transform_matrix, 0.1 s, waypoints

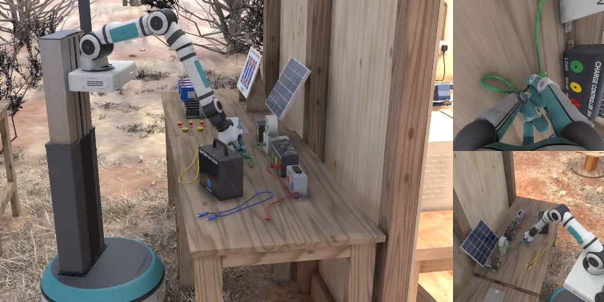R 714 -89 41, 46 18 -87, 60 -79 15, 30, tips 0 32 91, 9 -5 149, 3 10 149, -16 22 108, 18 6 106. Base. Camera 1047 -2422 897, -16 93 -33, 99 16 -1
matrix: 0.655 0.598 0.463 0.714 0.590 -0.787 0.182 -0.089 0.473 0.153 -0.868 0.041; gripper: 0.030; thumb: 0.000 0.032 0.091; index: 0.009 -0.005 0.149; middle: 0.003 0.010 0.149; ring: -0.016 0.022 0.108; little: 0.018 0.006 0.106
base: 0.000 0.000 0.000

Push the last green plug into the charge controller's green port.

matrix: 0.654 0.597 0.463 0.714 0.589 -0.787 0.183 -0.089 0.474 0.153 -0.867 0.041; gripper: 0.016; thumb: 0.000 0.028 0.101; index: 0.006 -0.002 0.148; middle: 0.002 0.006 0.147; little: 0.023 0.008 0.091
